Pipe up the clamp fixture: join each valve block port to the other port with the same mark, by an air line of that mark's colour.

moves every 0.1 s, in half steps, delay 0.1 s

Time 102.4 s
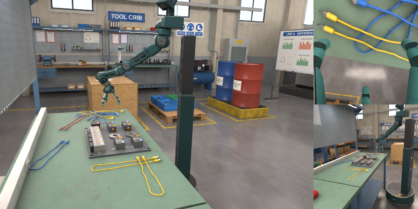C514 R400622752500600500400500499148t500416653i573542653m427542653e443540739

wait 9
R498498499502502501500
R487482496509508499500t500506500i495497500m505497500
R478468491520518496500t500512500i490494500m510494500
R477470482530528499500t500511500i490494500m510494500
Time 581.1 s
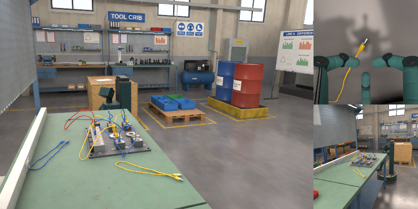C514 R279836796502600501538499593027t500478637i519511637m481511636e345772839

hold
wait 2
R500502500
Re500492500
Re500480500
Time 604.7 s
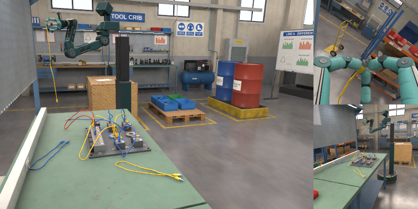C514 R272465761412518455454499589012t500483635i511507635m490506635e307520797

Ri494491493m501492496
Ri494491493m501492496
Ri494491493m501492496
Ri494491493m501492496
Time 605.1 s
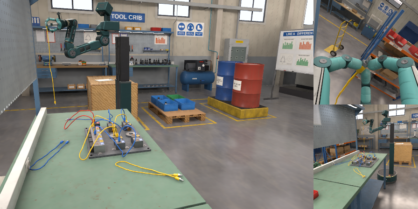C514 R272465761412518455454499589012t500483635i511507635m490506635e307520797

Ri494491494m501492497
Ri494491494m501492497
Ri494491493m501492496
Ri494491493m501492496
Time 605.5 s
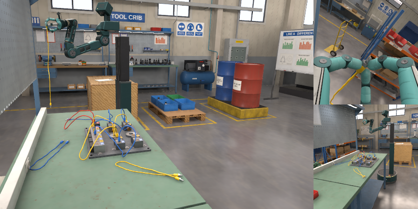C514 R272465761412518455454499589012t500483635i511507635m490506635e307520797

Ri494491493m501492496
Ri494491493m501492496
Ri494491493m501492496
Ri494491493m501492496
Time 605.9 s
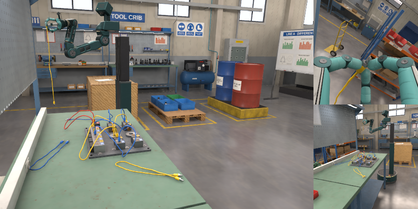C514 R272465761412518455454499589012t500483635i511507635m490506635e307520797

Ri494491493m501492496
Ri494491493m501492496
Ri494491494m501492497
Ri494491494m501492497
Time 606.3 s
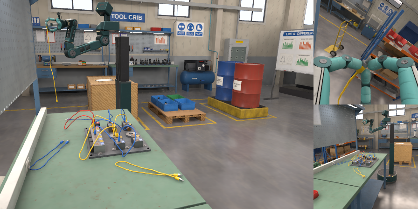C514 R272465761412518455454499589012t500483635i511507635m490506635e307520797

Ri494491493m501492496
Ri494491493m501492496
Ri494491493m501492496
Ri494491493m501492496
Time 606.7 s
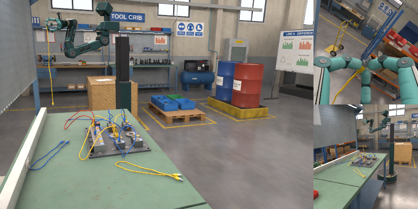C514 R272465761412518455454499589012t500483635i511507635m490506635e307520797

Ri494491493m501492496
Ri494491494m501492497
Ri494491494m501492497
Ri494491493m501492496
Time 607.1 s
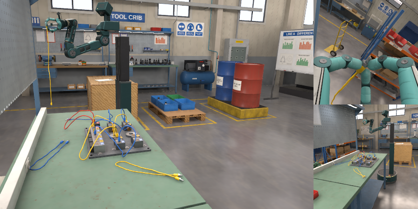C514 R272465761412518455454499589012t500483635i511507635m490506635e307520797

Ri494491493m501492496
R507488492497494503500i494491493m501492496
R518470477494486506500i494491493m501492496
R530450461492478510500i494491493m501492496
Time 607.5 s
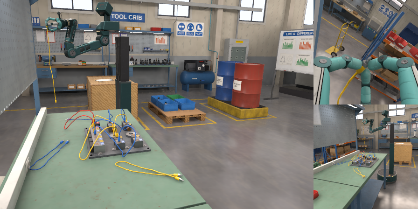C514 R273463759414515452451500587012t500483635i511507635m490506635e307520797

R540436448491472516500i494491493m501492496
R552436439489470515500i494491494m501492497
R559444435490468511500i494491494m501492497
R571462437493470508500i494491493m501492496
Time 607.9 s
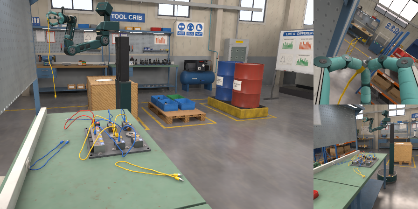C514 R283450747424503435435501576012t500483635i511507635m490506635e308514793

R581484440496472505500i494491493m501492496
R590496445497474501500i494491493m501492496
R595500454500478500500i494491494m501492497
R599500461500480500500i494491494m501492497
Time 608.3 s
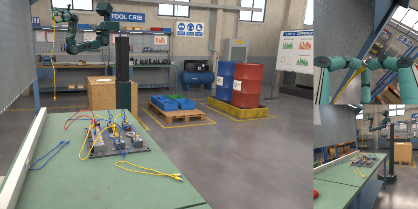C514 R302446734439500421421500561012t500483635i511507635m490506635e316512785

R601498468500482500500i494491493m501492496
R602500472500482500500i494491493m501492496
R602500477500484500500i494491493m501492496
R603500481500486500500i494491493m501492496
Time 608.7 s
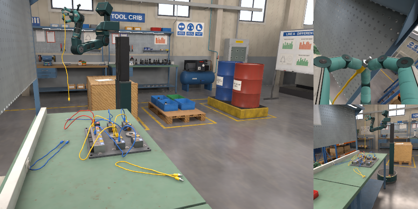C514 R324446728451500413413500549012t500483635i511507635m490506635e330511776

R604498484500486500500i494491494m501492497
R605498488500486500500i494491494m501492497
R606500491500486500500i494491493m501492496
R607500495500486500500i494491493m501492496
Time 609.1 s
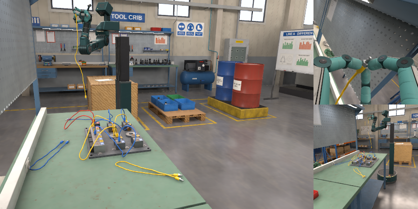C514 R348446724460499408408500540012t500483635i511507635m490506635e349510769

R606502497500488500500i494491493m501492496
R606506499502488501500i494491494m501492497
R605514501503486499500i494491494m501492497
R603522500503486499500i494491493m501492496
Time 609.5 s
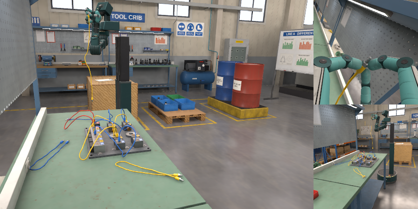C514 R372447724469500405405500531012t500483635i511507635m490506635e371510767

R600530497504486499500i494491493m501492496
R599534495504486499500i494491493m501492496
R598538490505486497500i494491494m501492497
R597538481505488497500i494491494m501492497
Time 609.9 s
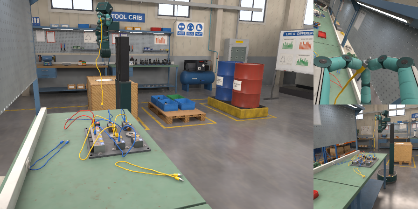C514 R394454723479503402402500521012t500483635i511507635m490506635e391516771

R594536472506492500500i494491493m501492496
R591534460506494500500i494491493m501492496
R586532448507496498500i494491493m501492496
R579528438509498499500i494491494m501492497
